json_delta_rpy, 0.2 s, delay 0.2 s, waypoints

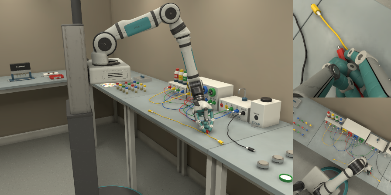R 520 -240 17, -3 -64 -77, 3 76 -64, 18, tips 0 30 93, 15 -1 150, -3 -8 132, 7 -11 113, -10 -3 149. Base. Camera -125 -1477 578, 25 93 -27, 96 -27 -3

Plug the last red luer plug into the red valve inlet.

{"arm": {"position": {"x": -0.3, "y": 0.1, "z": 16.1}, "rotation": {"roll": 0.1, "pitch": -0.2, "yaw": 0.0}, "grip": 0.13, "thumb": {"thumb_x": 0.0, "thumb_y": -1.9, "thumb_z": 5.2}, "index": {"index_x": -4.0, "index_y": 4.1, "index_z": -2.2}, "middle": {"middle_x": -1.1, "middle_y": -1.9, "middle_z": -1.2}, "ring": {"ring_x": 3.2, "ring_y": -2.5, "ring_z": -7.3}, "little": {"little_x": 2.2, "little_y": 0.0, "little_z": -1.2}}, "base": {"forward": 0.4, "left": 0.2, "turn_left": 0.0}}
